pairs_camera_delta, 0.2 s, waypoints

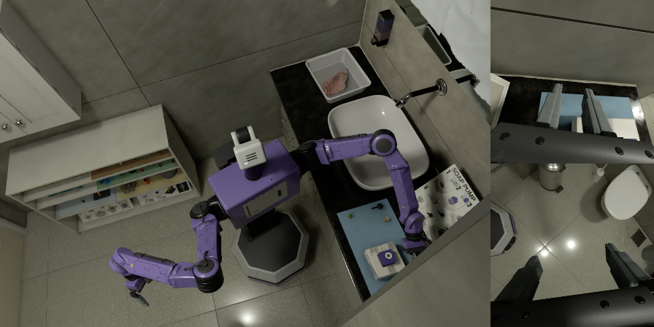R -367 502 1380, 35 74 57, -34 67 -66, 94. L 711 421 1443, 20 97 17, -98 20 5, 31. Base. Camera 1705, -14 -47 -87

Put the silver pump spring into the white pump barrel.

R: position x=-1 y=+0 z=+0 | L: position x=+34 y=+43 z=+55 rotation rx=+0.4 ry=+4.5 rz=+8.4 | base forward=+0 left=+0 turn_left=+0.0
